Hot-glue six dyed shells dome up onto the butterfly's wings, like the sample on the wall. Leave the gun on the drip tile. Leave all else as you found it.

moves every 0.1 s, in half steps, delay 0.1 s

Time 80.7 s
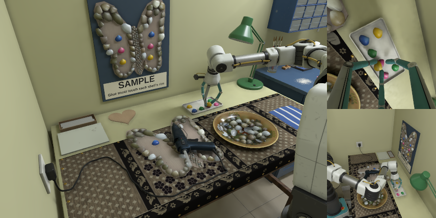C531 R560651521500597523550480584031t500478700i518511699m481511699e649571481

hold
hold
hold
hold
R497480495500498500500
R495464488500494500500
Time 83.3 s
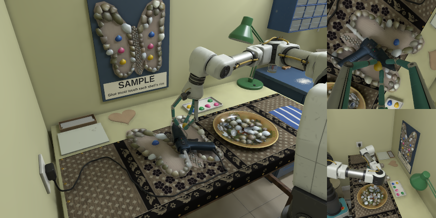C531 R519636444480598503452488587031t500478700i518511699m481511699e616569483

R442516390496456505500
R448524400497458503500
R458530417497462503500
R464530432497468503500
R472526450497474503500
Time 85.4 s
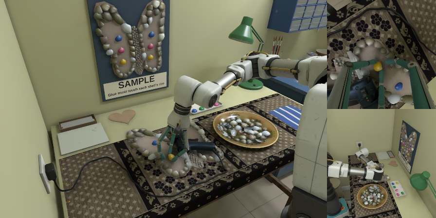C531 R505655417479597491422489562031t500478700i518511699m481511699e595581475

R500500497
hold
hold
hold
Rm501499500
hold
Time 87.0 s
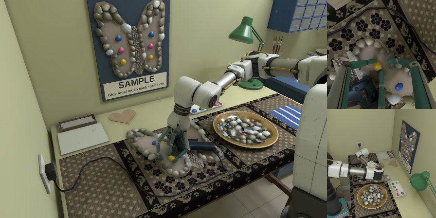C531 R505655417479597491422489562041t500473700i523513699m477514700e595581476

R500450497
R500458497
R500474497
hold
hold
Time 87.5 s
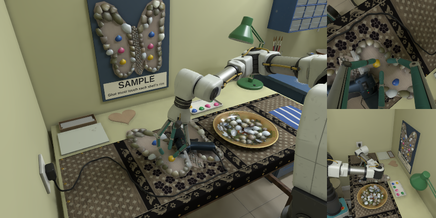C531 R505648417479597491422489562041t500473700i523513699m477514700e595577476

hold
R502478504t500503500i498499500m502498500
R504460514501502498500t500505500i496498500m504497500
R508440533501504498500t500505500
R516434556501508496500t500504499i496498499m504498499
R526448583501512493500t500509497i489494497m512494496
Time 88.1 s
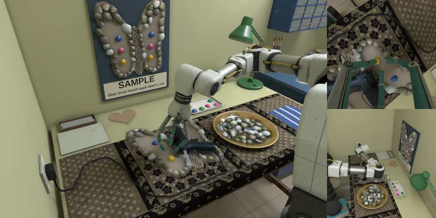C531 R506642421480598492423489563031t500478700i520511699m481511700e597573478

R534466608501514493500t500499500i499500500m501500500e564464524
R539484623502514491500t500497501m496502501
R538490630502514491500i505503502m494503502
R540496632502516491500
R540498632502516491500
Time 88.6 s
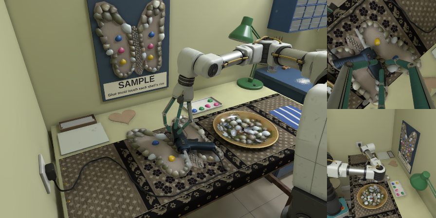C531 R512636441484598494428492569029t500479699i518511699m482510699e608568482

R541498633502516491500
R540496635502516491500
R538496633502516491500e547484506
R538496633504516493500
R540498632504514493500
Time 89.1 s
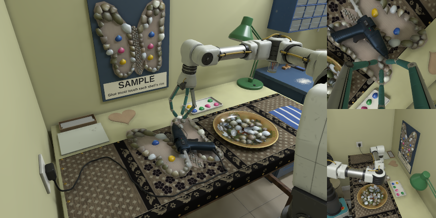C531 R520636468489599496436496577029t500479699i518511699m482511699e619566484

R540498632504514493500
R540500632502514491500
R540504632502516491500
R538518628502516491500e500500500
R538532622504516493500e493504499
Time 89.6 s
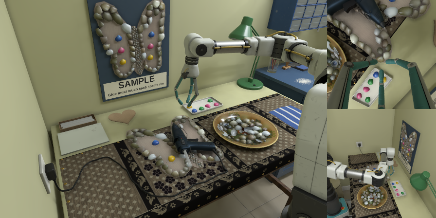C531 R529637498495600498445499583029t500479699i518511699m482511699e624564484

R532546607504514493500
R527554589504512493500
R521550565
R513538546503506497500
R509522526
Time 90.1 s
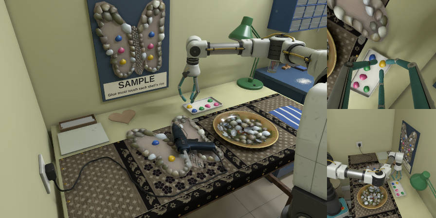C531 R535646517499600499452500588029t500479699i518511699m482511699e622566484

R505510510
hold
hold
hold
R500510497501498498500
R500524497501496498500
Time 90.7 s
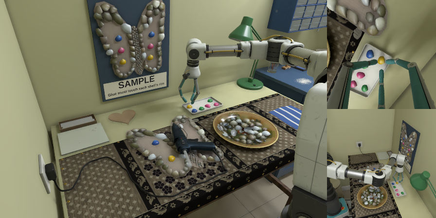C531 R536649521500600500453500588029t500479699i518511699m482511699e621568484

R500532497
R500530497
R501522498
R500516497
hold
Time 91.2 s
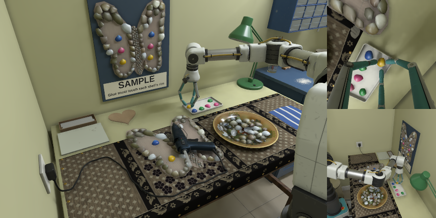C531 R536654521500600500451500587029t500479699i518511699m482511699e620570483

R500502497
hold
Rt500502500i498498500m502499500
Rt500501500
hold
Rt500501500i499499500
Ri498499500m501499500
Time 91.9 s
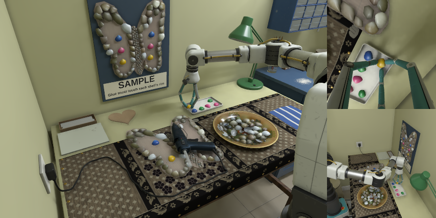C531 R536656521500600500451500587026t500480699i516509699m483510699e620571483

Ri499500500
R501498498500502500500i498499500m501499500
R507498501500512500500i501501500
R513498503500522500500
R520496507500534500500m500501500
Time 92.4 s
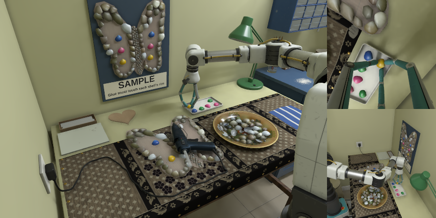C531 R536656521500600500454500589023t500481699i515509699m485509699e620571483

R526496509500542500500e517498502
R528496511500546500500e520496501
R529498512501548498500
R529498512501548498500
R529496512500548500500
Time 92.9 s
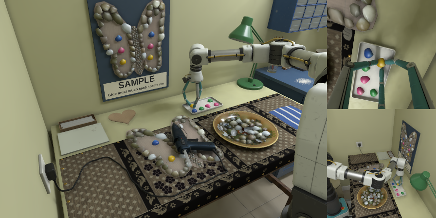C531 R542656523501600500482500598024t500481699i516510699m485509699e624570484

R528496511500548500500
R528496511500548500500
R529498512500548500500
R529498512500548500500
R529498512500548500500
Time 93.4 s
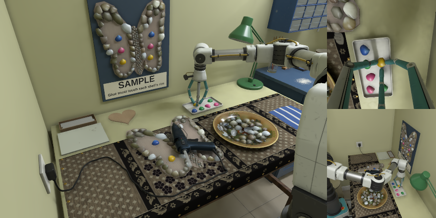C531 R547656526500600500516500599024t500481699i516510699m485509699e628571484

R528496511501548498500
R529496512501548498500e516496500
R528496511500548500500
R529498512500548500500
R529498512500546500500
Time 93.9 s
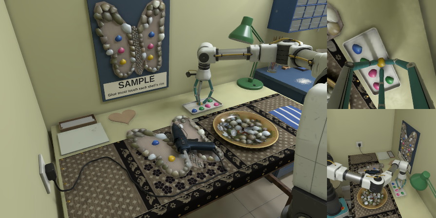C531 R553656529501600500547500588024t500481699i516510699m485509699e632571484

R529498512500546500500
R528496511500544500500
R520496507500534500500
R513496500501518498500
R509498489503500500500
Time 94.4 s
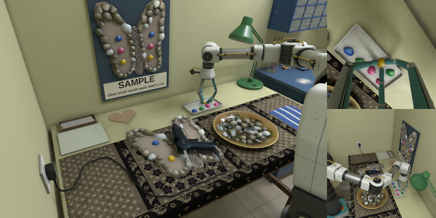C531 R559656532501600499571500570024t500481699i516510699m485509699e636571483

R510498479503486500500
R515498473500480500500
R515496471500478500500t500497500i503501500m496501500
R513496472500488500500
R509496474500500500500t500497500i502501500m497501500
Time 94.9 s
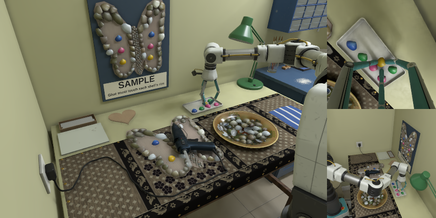C531 R561656528501600500564499577028t500480699i518510699m482510699e640571483

R508496475498504499500t500496500i503502500m497502500
R508496478496502499500
R507496480493496496500t500496500i504503500m496503500
R508494481491490495500i503502500
R506494484485488493500e476494503
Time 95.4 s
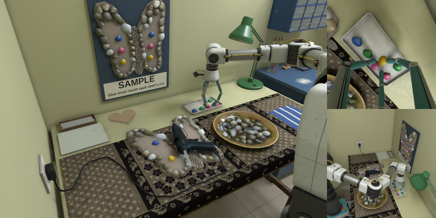C531 R563656524502600498564501577040t500474699i523513700m477513699e643571482

R506492487481488492500e466492505
R505492488479490490500
R503492490478492489500
R503492490479494490500
R503492490481494492500
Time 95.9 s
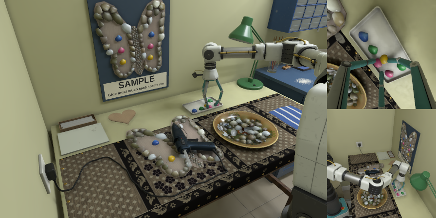C531 R564655521508599485558507581042t500473699i524514700m476514699e637569483

R505494491488494495500
R504496493494494498500
R502496494
hold
hold
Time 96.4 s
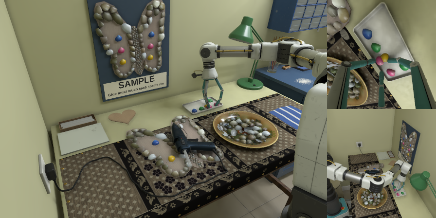C531 R565654519512597479556511582042t500473699i524514700m476514699e633570484

hold
hold
R495496496510494506500t500501500i498499500m502499500
R490496494522488511500
R485496493531484516500
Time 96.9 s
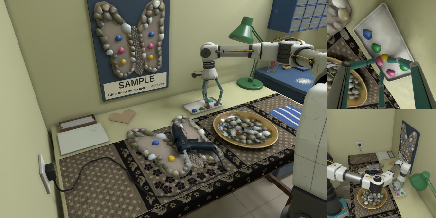C531 R564654520511598481554510583040t500473699i523514700m477513699e633570484

R484496491533482517500m499500500
R485498493534482519500m499500500
R489500491534482519500
R496502489534482519500
R499502486533482520500
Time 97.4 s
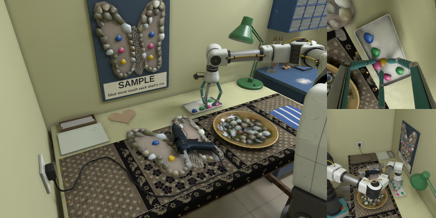C531 R561655520500600505543495590039t500474699i522513700m477513699e645570482

R500502487524486515500
hold
hold
hold
hold
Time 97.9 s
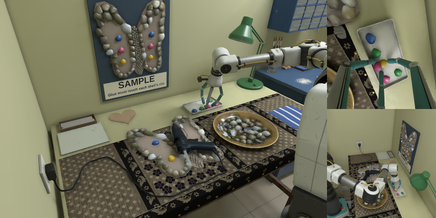C531 R561655520491598517537487592039t500474699i522513700m477513699e654571480

hold
Rt500504500i496497500m504498500
hold
Rt500504500i496497500m504498500
Rt500501500i498499500m501499500
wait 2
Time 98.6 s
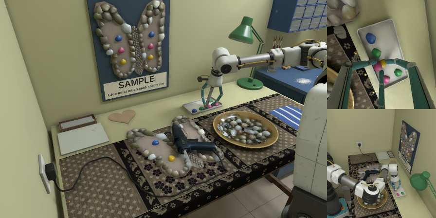C531 R561655520491598517537487592030t500478700i517510699m481512700e654571480

hold
Rt500502500i499500500m502498500
hold
Rm502498499
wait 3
R498494499
R498492499
R500488500
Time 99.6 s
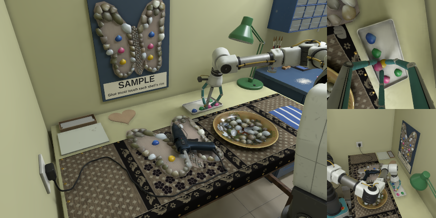C531 R561655520491598517537487592030t500478700i517510699m481511699e654571480

R500486500i499499500
R500482500t500501500m502499500
R497478500
R497470500t500501499
R498466499t500501500i501501500e499484502
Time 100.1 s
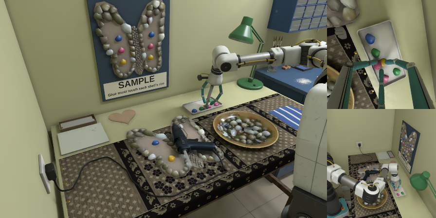C531 R560653520491598517537487592026t500479700i516509699m483510699e654570480

hold
hold
hold
hold
Rt500496500i504502500m496502501
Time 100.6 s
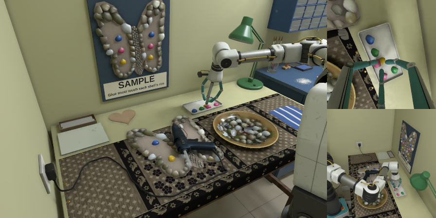C531 R560649520491598517537487592026t500480699i517510699m483510699e654568480

Rt500495500
hold
hold
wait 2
R500498500494504498500t500497500i503502500m497502500
R499498502488508492500
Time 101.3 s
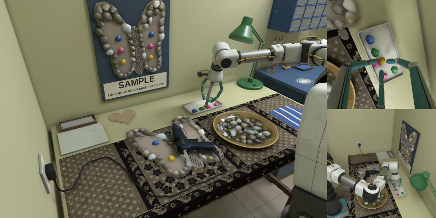C531 R560649520491598517537487592035t500475700i520512699m480512700e654568480

R498498506479512487500
R497498510472516484500
R495498512466518481500
R495500512463520482500
R497500510464520480500
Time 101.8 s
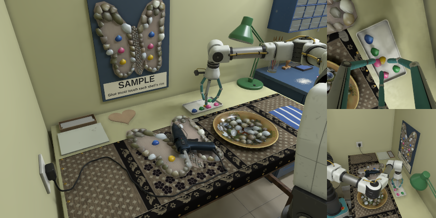C531 R561649521500600503544497590042t500472700i523514700m477514700e645568482

R495500509467518483500
R498502506475514486500
R497506503482510490500
R500516500490506494500
R500524497
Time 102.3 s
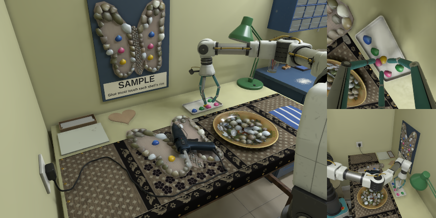C531 R560650522510598481554510583042t500472700i523514700m477514700e630568484

R502522494
R505514491
R506504487
R507500485
R509498484500498500500
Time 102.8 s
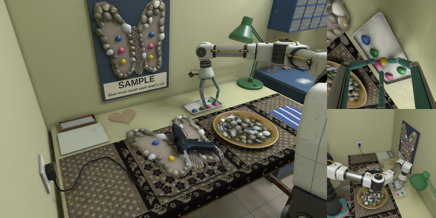C531 R561654521511597479556511582042t500472700i523514700m477514700e628570484

R509498484
R509496484
R506496484500498500500
R505496488
hold
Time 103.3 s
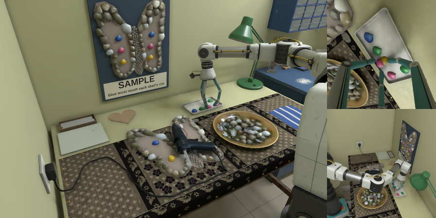C531 R563654518512597479555511583042t500472700i523514700m477514700e632570483

hold
hold
R497496497512494505500t500501500i499499500m502499500e516494500
R493494496523490510500m501500500
R491494495531484513500
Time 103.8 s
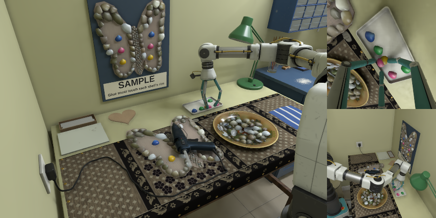C531 R563654518511597480554511584041t500473700i523514700m477513700e632570483

R490496494535482514500m499500500
R490498494537482516500
R492498491537482516500
R496498489537482516500
R499498486535482514500
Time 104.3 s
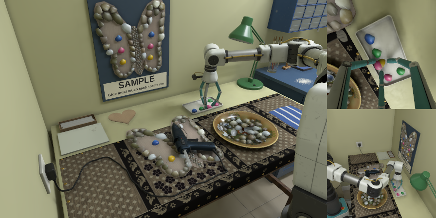C531 R560654519503600504544495590040t500473700i523513700m477513700e644569482

R499500489525486511500
hold
hold
hold
hold
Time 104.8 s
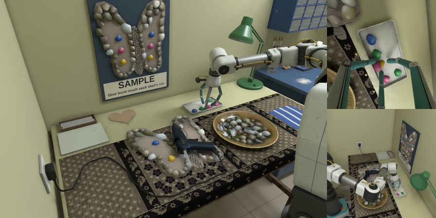C531 R560655519495598520536483592040t500473700i523513700m477513700e651570481

Rt500503500i498499500m503498500
Rt500505500i496498500m505497500
Rt500505500i496498500m505497500
Rt500501500i499499500m502499500
Rm502499499
hold
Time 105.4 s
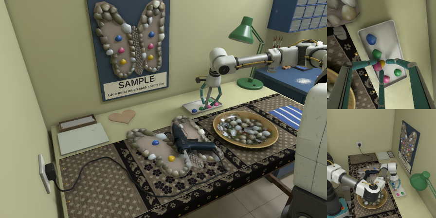C531 R560655519495598520536483592032t500477700i519511699m481512700e651570481

Rt500503499i498499499m502498499
hold
Rm501497500
hold
Rm502497499
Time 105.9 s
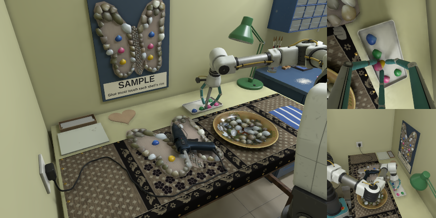C531 R560655519495598520536483592030t500478699i518510699m481512700e651570481

hold
hold
R500494497
R500492497
R498488499
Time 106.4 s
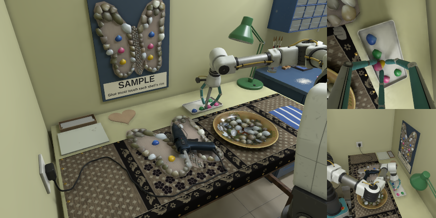C531 R560654519495598520536483592030t500478699i517510699m481511700e651570481

R500486500
R499482502
R499476502
R498470499
R498466499
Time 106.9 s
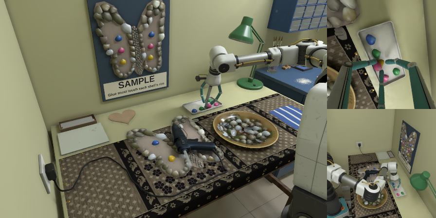C531 R560652520495598520537483592030t500478699i517510699m481511700e651569481

R500474497e502486501
hold
hold
hold
hold
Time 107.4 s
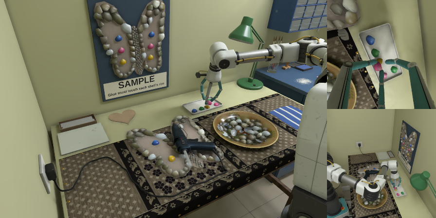C531 R559648520495598520536483592030t500478699i517510699m481511700e651567481

R498480493
R493464486500496500500
R484444476500494500500
R474436462500490500500
R459444441499486502500
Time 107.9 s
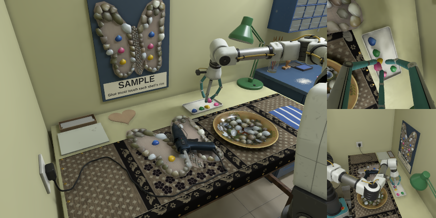C531 R558643518494598520535483592030t500478699i517510699m481511700e651566481

R444460421499482502500
R433476403499478502500e464496508
R425486394499478502500e452500509
R424494389497478503500e445504508
R423496387497478503500e441510507
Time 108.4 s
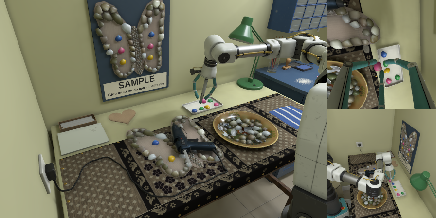C531 R546636501491598518522484596030t500478699i517510699m481511700e645565483

R423498387497478503500e437510506
R423498387497476503500e432508505
R422498388497478503500e428508504
R422498388497476503500e423508500
R422498388497478503500e420510498
